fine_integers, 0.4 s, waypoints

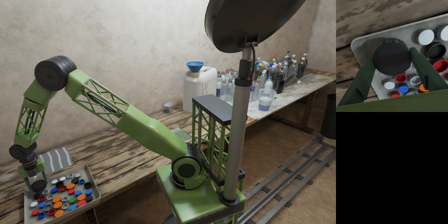R 796 -315 746, 0 0 -100, -98 -21 0, 68. Base. Camera 405 740 1569, -30 -85 -43, -94 35 -4
79583,-31521,74637,24426,-19746,-13,6759,0,0,0

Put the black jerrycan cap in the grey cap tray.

79580,-31523,73895,24434,-19736,-16,5799,-9,-1,0
